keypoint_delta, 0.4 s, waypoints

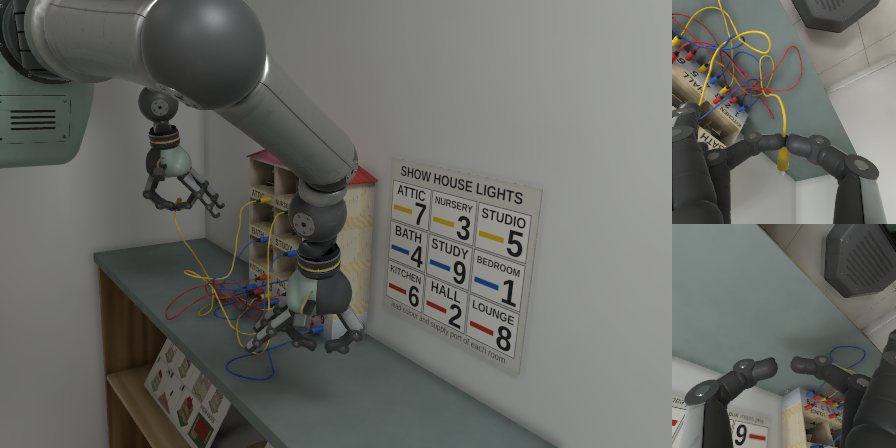R -7 411 835, 4 97 26, -99 0 17, 12, tips 0 -16 129, 23 103 129, 0 14 131, -23 103 129. L -329 309 1266, 7 98 21, -100 6 4, 1, tips 0 11 128, 23 -89 139, 0 -7 130, -23 -90 139. Base. Camera 542, 1 25 97, 100 -4 0

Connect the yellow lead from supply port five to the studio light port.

R499500501501500499501500499t500500500i500500500m500500500r500500500 L557496433521501491510501482t500499499i500500500m500503498r500499498 B500500500
